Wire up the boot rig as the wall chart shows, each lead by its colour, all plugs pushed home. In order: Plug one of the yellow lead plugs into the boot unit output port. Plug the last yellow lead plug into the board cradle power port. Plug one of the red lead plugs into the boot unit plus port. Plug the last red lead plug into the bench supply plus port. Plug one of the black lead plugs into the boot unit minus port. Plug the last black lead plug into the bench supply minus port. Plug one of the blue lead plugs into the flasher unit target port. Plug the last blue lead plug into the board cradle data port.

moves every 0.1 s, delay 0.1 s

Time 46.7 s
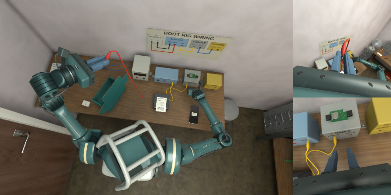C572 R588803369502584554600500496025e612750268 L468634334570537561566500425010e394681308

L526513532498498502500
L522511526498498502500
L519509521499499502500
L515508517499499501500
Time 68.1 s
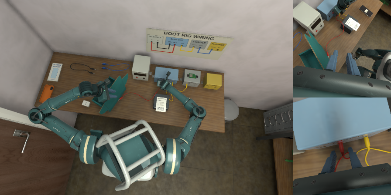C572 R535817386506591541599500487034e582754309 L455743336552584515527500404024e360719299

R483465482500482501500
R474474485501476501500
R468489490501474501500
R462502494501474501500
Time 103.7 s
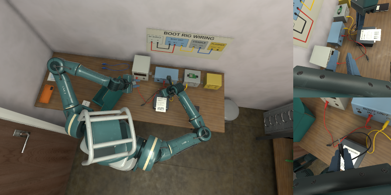C572 R527787357464591521586523546011e582745277 L487755363559574533492546412023e387693359

R490535539506524491500 L468483536478494502500
R493534534506523492500 L471484532480495502500
R495535529505522492500 L475486528482495501500
R497535522504520493500 L478488525485496501500
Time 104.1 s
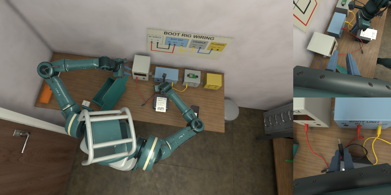C572 R522802372486592538599509514011e575751289 L474747378556582514500516401023e370701356

R499532516504517494500 L481489522487496501500
R501529510504514495500 L487492515491497501500
R501525505503511496500 L494496506496499500500
R501517502502508497500 L499499501
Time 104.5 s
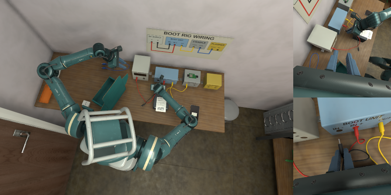C572 R522816379503590544600502491011e568758296 L467743387555584503505500400023e368705356

hold
R500501500
hold
hold
hold
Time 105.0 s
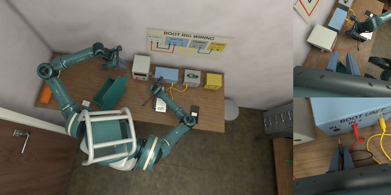C572 R522819379506589545599500486011e566760297 L467743387555584503505500400023e368705356

R501501507497500501500
R501501514494499501500
R501500514
R501500511
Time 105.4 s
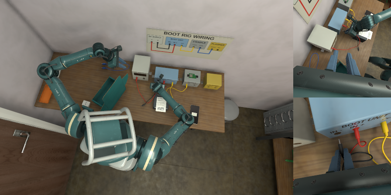C572 R522819383505591540599500487011e564760299 L467743387555584503505500400023e368705356

R501500507
R501500506
R501500506
R501500505
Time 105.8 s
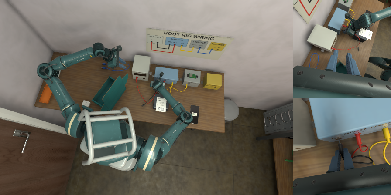C572 R523819386505592540599500487011e562759302 L467743387555584503505500400023e368705356

R500499505
R500498504501500500500
R500498502
hold
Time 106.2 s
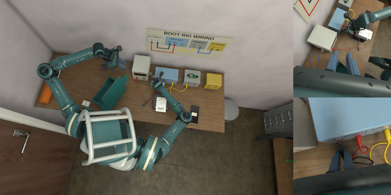C572 R523819387505592539599500487011e561759303 L467743387555584503505500400023e368705356

hold
R501499505500500500500
R501500508
R502501509500500500500
R502500510
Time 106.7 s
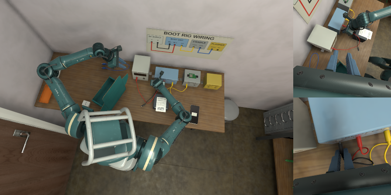C572 R523819388505592538599500487011e560759304 L467743386555584503505500400023e368705356

R502500511
R502500512
hold
hold
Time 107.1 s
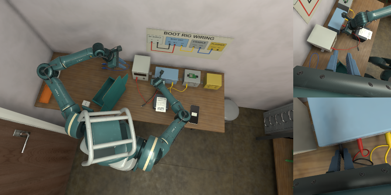C572 R523820389505593537599500487011e559759305 L467743386555584503505500400023e368705356

R501499504
R501499501
R500498498
R500498496
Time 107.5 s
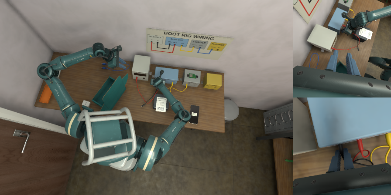C572 R523820389505593538599500487011e559759305 L467743387555584503505500400023e368705356

hold
hold
R500499499500500500500
hold
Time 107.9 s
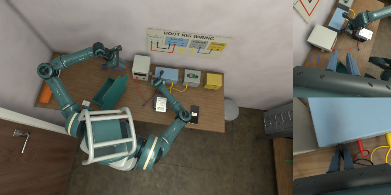C572 R523820389505592539599500487011e560759304 L467743387555584503505500400023e368705356

hold
hold
R500500500
hold
hold
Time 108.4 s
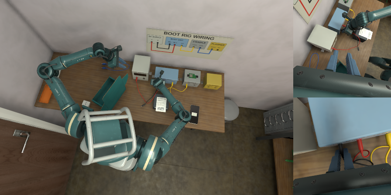C572 R523820389505592539599500487011e559759304 L467743387555584503505500400023e368705356

hold
R500500500500500500514
hold
hold
